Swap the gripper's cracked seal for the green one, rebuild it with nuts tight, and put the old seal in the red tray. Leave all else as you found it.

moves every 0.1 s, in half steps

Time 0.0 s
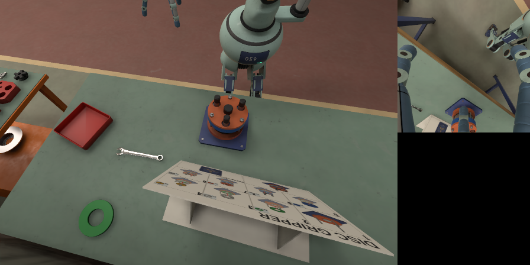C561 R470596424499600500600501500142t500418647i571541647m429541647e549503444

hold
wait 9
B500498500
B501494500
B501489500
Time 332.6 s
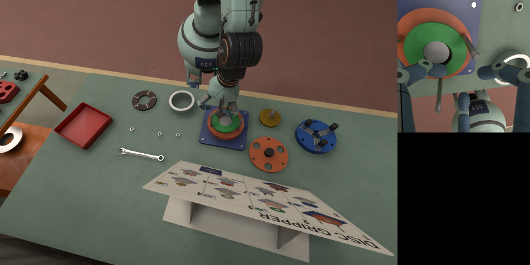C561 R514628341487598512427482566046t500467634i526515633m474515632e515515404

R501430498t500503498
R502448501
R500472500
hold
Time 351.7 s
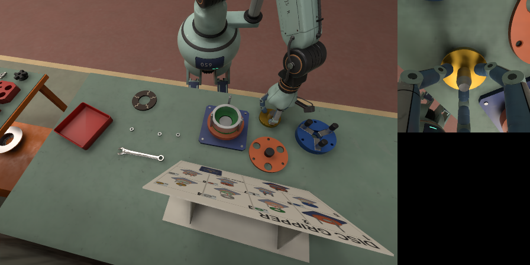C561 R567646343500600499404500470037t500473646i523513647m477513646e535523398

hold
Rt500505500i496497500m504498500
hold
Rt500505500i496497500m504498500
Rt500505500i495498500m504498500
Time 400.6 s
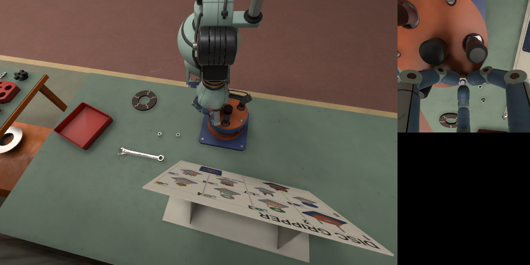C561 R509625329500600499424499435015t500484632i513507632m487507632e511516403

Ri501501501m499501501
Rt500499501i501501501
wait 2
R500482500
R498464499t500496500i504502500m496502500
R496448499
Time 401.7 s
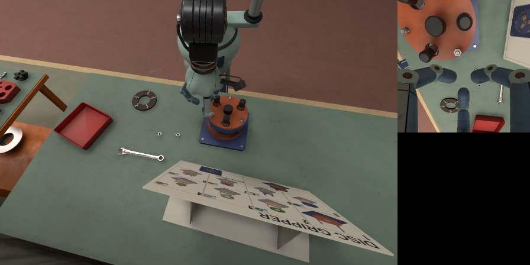C561 R500611329500600499423499436024t500480632i517510632m482510632e508512408

R389496494500506500500
R385502492500506500500
R385508492500506500500
R395528494499506502500
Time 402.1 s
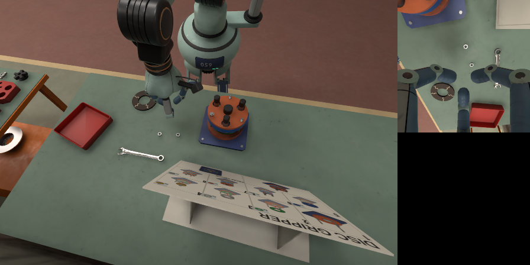C561 R478611327501600499421500439025t500480632i518510632m482510632e500516404

R409554494499506502500
R440582496499504502500
R471600499499504502500
R491600501499504502500
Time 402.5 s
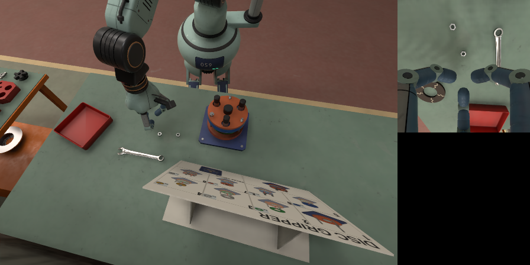C561 R461627326500600499418500442025t500480632i518510632m482510632e492523397

R499590502499504502500
R502574501
R502558501
R502532501
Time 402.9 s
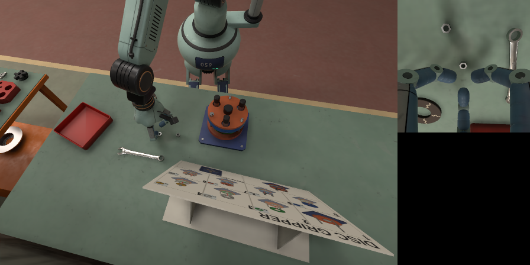C561 R461644327500600499417500444025t500480632i518510632m482510632e490530391

R500510500
hold
R500500500
R501502498500502500500
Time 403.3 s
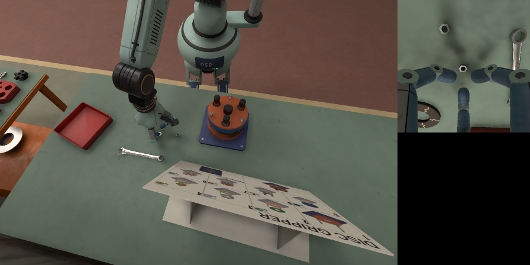C561 R461645327500600499417499444025t500480632i518510632m482510632e489530390

R503522499500510500500
R504542501500516500500
R504542501500512500500
R502530501
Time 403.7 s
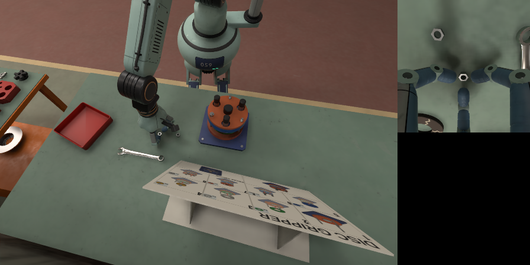C561 R461652327500600499413499451025t500480632i518510632m482510632e489533388

R500514500
R500504500
hold
Rt500505500i496498500m504498500
hold
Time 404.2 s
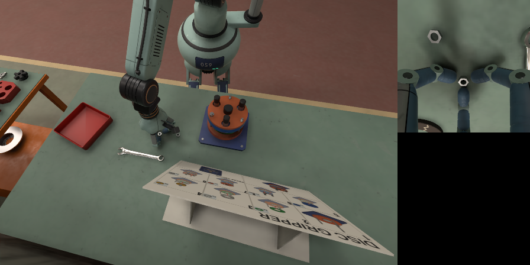C561 R461654327500600499413499451023t500481632i517510632m483510632e488534387

Rt500505500
Rt500504500i496498500m504498500
Rt500503500i496498500m504498500
Rt500504500m504498500
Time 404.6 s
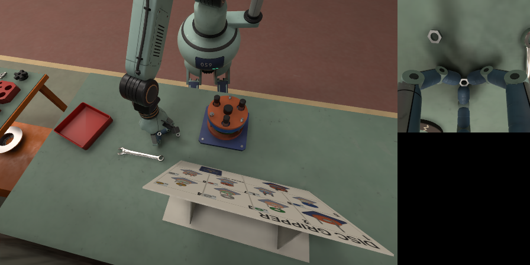C561 R461654327500600499413499451012t500487632i512507632m488507632e488534387

Rt500504500i496498500m504498500
Rt500500499i498499498m502499498
Rt500503497i494496495m506497495
Rt500506495i490494492m510494492
Rt500507495
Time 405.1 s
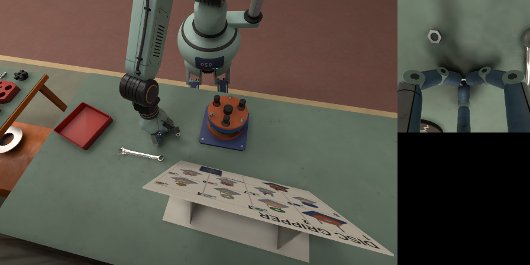C561 R461654327500600499413499451009t500488632i511506631m489506631e488534387

Rt500506496m509495494
hold
hold
R500488500
R500474500
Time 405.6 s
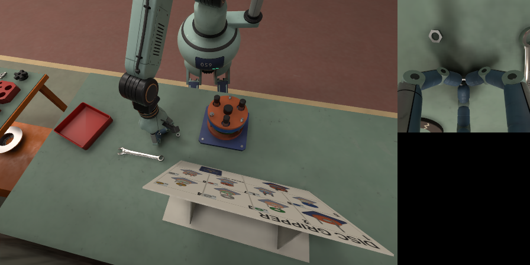C561 R461652327500600499413499451008t500488632i511506631m489506631e489534387

R500456500
R500440500
R500422500
R500406500500498500500
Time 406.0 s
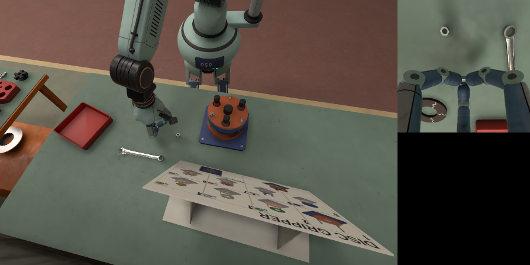C561 R461640327500600499413499451008t500488632i510506631m489506631e491528392

R504392499500494500500
R515388499501490498500
R547404498503490499500
R581426497502490501500
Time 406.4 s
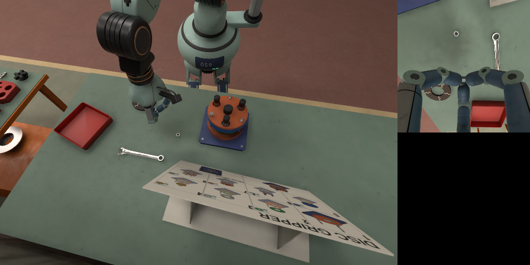C561 R468615326500600499416499445008t500488632i510506631m489506631e496519401

R608460497502490501500
R619488496500490500500
R621500497500490500500
R623500497501490498500
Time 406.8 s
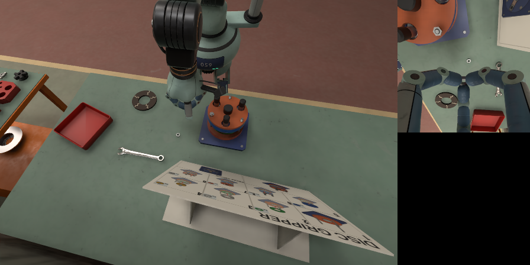C561 R494612326499600499421499439008t500488632i510506631m489506631e505515405

R625500498501490498500
R623500495501490498500
R617500496
R610502498
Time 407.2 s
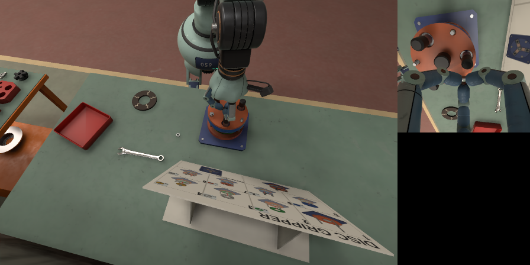C561 R521612325500600499424499435008t500488632i510506631m490506631e514514405

R591514498
R566528498
R536538499
R513538500
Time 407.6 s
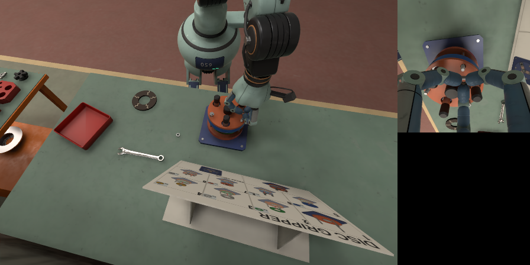C561 R533618324500600499424500435008t500488632i510506631m490506632e519517402

R502526501
hold
hold
hold
R500504500
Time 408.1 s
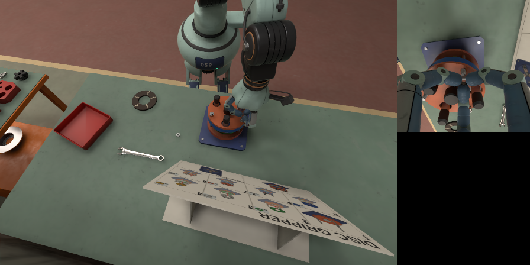C561 R533621324500600499424500435008t500488632i510506631m490506632e519518400

R500508500
R500512500
R500512500
R502512501
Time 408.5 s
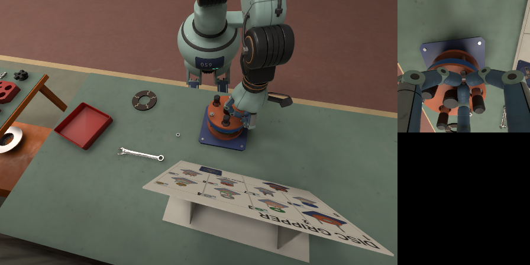C561 R533623324500600499424500435008t500488632i510506631m490506632e519518400

R502512501
R500512500
R498510499
R500506500
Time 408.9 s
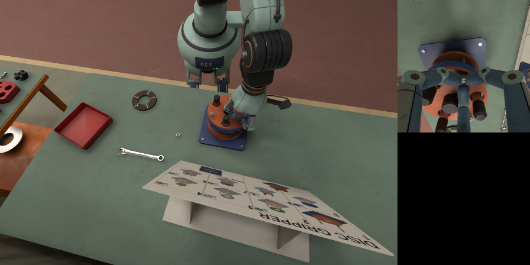C561 R533625324500600499424500435008t500488632i510506631m490506632e519519399

R500502500
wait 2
Rt500503498i496498497m504497497
Rt500500499i499500500m501500500
Rt500498500i502501500m498501500
Rt500497500i503502500m497502500
hold
Rt500498500
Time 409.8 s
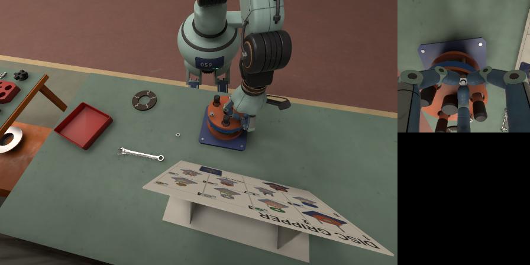C561 R533626324500600499424500435013t500485632i512507631m487507632e519519399

hold
Rt500499501i501501501m499501501
Rt500499501i501501501
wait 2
R500482500
R500460500t500496500i504502500m496502500
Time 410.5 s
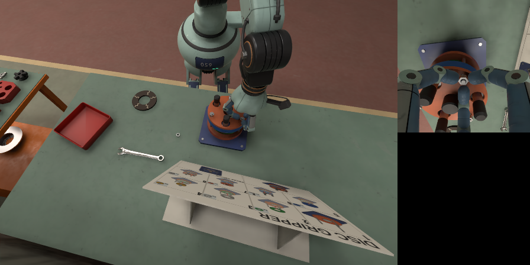C561 R533624324500600499424500435017t500484633i514508632m486508632e519519399

R494442500499502502500
R481436500499508502500
R448450500500518500500
R411472501501528498500
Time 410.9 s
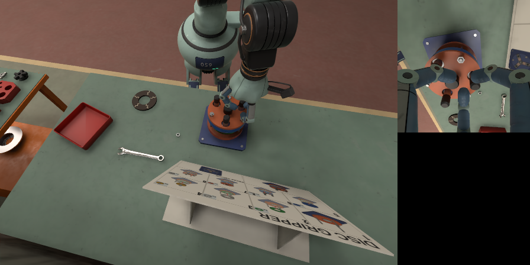C561 R528612324500600499420499440025t500480633i517510632m482510632e517515404

R389488500502534501500
R380496501502534501500
R378500501500534500500
R378504501499536502500
